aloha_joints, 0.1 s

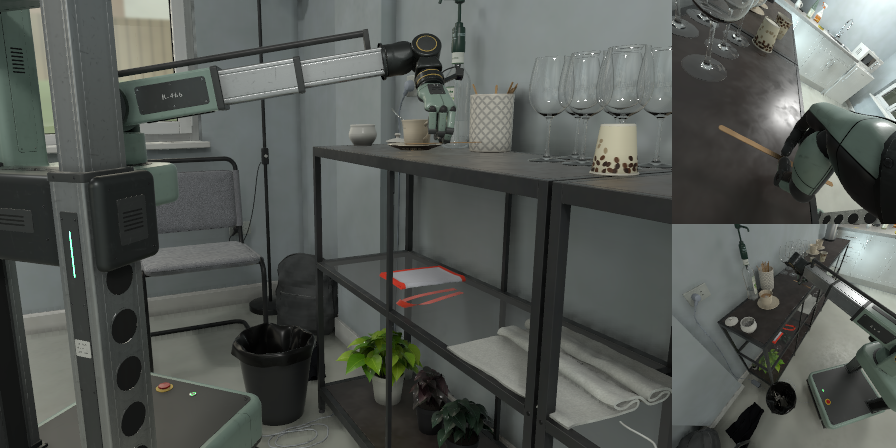R joints 64 99 163 167 -37 -96 84, 277 -711 950, 0 0 -100, -89 -46 0, 0, tips 17 37 106, 19 53 107, 6 45 64, -10 42 58. Torso joints 532. Camera -914 -947 1022, 91 37 -20, 38 -93 -1
[1.112, 1.723, 0.163, 0.167, -0.652, -1.682, 1.465, 0.00, 0.017, 0.037, 0.106, 0.019, 0.053, 0.107, 0.006, 0.045, 0.064, -0.010, 0.042, 0.058, 0.532]

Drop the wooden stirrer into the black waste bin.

[1.088, 1.733, 0.157, 0.161, -0.690, -1.726, 1.387, 0.00, 0.018, 0.041, 0.104, 0.020, 0.050, 0.106, 0.006, 0.045, 0.064, -0.010, 0.041, 0.059, 0.532]
